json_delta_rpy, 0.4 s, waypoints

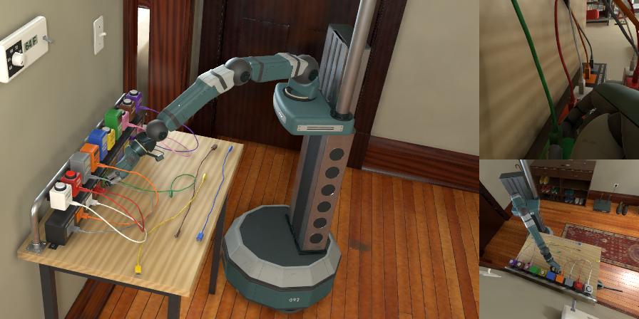R 807 364 32, 67 -24 -71, 33 94 -1, 5, tips 18 33 107, 18 60 109, 6 45 63. Base. Camera 769 1991 1216, -20 -81 -55, -98 17 11

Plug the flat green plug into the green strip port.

{"arm": {"position": {"x": 3.5, "y": -1.3, "z": -0.1}, "grip": 0.00, "thumb": {"thumb_x": 2.6, "thumb_y": 23.8, "thumb_z": -16.5}, "index": {"index_x": 5.5, "index_y": -23.7, "index_z": -16.7}, "middle": {"middle_x": 0.0, "middle_y": -0.3, "middle_z": 0.2}}}
